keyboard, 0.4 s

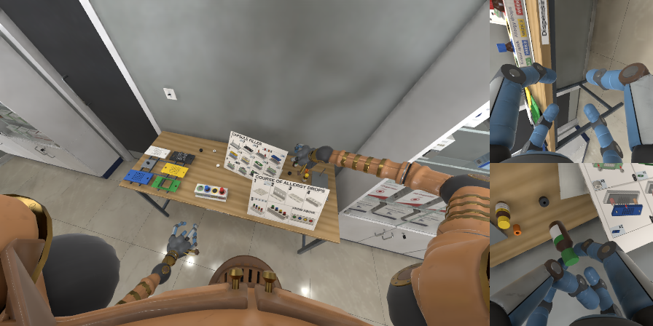R 334 815 636, -12 82 56, -18 -58 80, 0, tips 0 34 121, 19 0 180, 0 45 179, -19 0 180. L -340 1045 263, 13 57 81, 64 58 -51, 70, tips 0 45 179, 45 0 178, 0 -45 179, -44 0 179. Base. Head 4 54. Camera 1858, 0 81 59, 100 0 0

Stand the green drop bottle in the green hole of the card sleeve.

R> a73 r35 s42 q2
